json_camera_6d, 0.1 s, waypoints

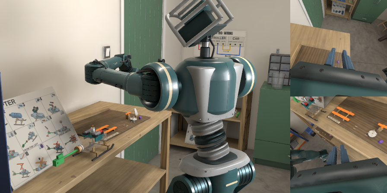R 69 61 1607, -67 74 -7, -36 -24 90, 12. L -52 -76 1771, 35 53 77, 87 13 -48, 22. Base. Camera 1423, 2 -97 -24
{"right": {"position": [0.069, 0.061, 1.607], "rotation": [-0.647, -0.635, -0.421, -0.356, -0.236, 0.904], "gripper": 0.012}, "left": {"position": [-0.052, -0.076, 1.771], "rotation": [0.356, -0.838, 0.415, 0.866, 0.128, -0.484], "gripper": 0.022}, "base": [0.000, 0.000, 0.000]}

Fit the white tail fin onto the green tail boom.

{"right": {"position": [0.068, 0.061, 1.607], "rotation": [-0.645, -0.633, -0.429, -0.372, -0.231, 0.899], "gripper": 0.012}, "left": {"position": [-0.053, -0.005, 1.788], "rotation": [0.361, -0.834, 0.417, 0.862, 0.129, -0.490], "gripper": 0.022}, "base": [0.000, 0.000, 0.000]}
